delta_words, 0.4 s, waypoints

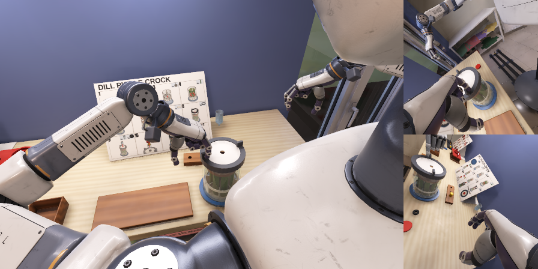R 327 404 627, 0 100 0, -91 0 41, 62, tips 14 8 124, 23 85 126, 6 85 125, -10 40 66, -22 39 60. L -37 424 423, 0 100 0, -96 0 -26, 48, tips 15 -4 124, 16 -90 125, 7 -43 74, -10 -40 66, -22 -39 59. Base. Camera 621, -1 63 78, 100 2 0

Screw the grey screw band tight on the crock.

R left 1 away 1 close 1t501499500i500500500m500500500r500499500l500500500 L left 8 down 1 away 18 tipaway 0 close 1t500501500i499504501m500499499r500500500l500500500 B500499500
